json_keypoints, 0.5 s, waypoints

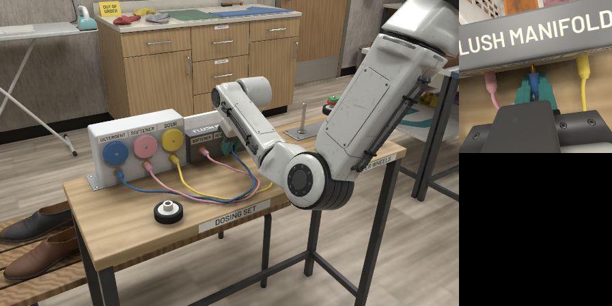R 826 56 841, 47 0 -88, 1 -100 0, 14. Camera -2 561 1342, 75 -46 -47, -52 -86 1
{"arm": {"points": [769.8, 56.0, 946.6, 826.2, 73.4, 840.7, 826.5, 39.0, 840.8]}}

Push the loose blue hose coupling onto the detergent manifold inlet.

{"arm": {"points": [771.3, 52.4, 944.0, 828.9, 62.9, 838.8, 828.9, 42.0, 838.8]}}
